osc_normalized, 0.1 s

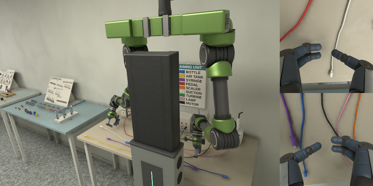R 209 -104 41, 13 2 -99, 97 20 13, 21, tips 0 -20 130, 12 19 131, -12 19 130. L 261 654 40, 0 0 -100, -99 17 0, 22, tips 0 20 129, 12 -19 131, -12 -19 131. Base. Camera -838 -434 866, 77 54 -33, 55 -83 -8

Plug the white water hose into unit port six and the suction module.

[-0.001, -0.003, -0.001, 0.000, 0.000, 0.000, 0.66, 0.000, 0.000, 0.000, 0.000, 0.000, 0.000, 0.000, 0.000, 0.000, 0.002, 0.009, -0.001, -0.010, -0.007, 0.010, 0.64, 0.000, 0.000, 0.000, 0.000, 0.000, 0.000, 0.000, 0.000, 0.000, 0.000, 0.000, 0.000]
